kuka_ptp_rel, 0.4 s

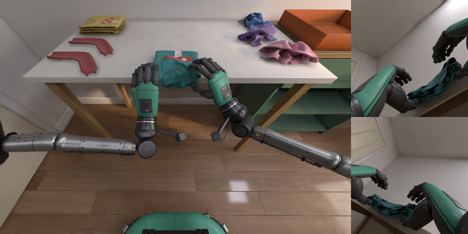R joints 59 56 -66 112 -106 -38 161, 599 -57 829, 74 65 -17, 13 11 98, 50, tips 15 14 124, 21 79 125, 4 79 125, -12 80 122, -28 82 109. L joints 91 39 -109 116 -62 -95 110, 592 64 828, 99 -2 -10, -10 1 -99, 50, tips 15 -14 124, 21 -79 125, 4 -80 125, -12 -80 121, -28 -82 109. Torso joints 79. Base. Head 0 32. Camera 247 0 1083, 59 0 -81, 0 -100 0

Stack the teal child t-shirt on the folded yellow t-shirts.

R: PTP_REL {A1 1.24, A2 -1.33, A3 -0.11, A4 -2.08, A5 -0.81, A6 0.47, A7 1.32}
R: GRIP(49.9)
L: PTP_REL {A1 -0.11, A2 -0.70, A3 1.16, A4 -1.80, A5 0.89, A6 0.68, A7 0.72}
L: GRIP(50.0)
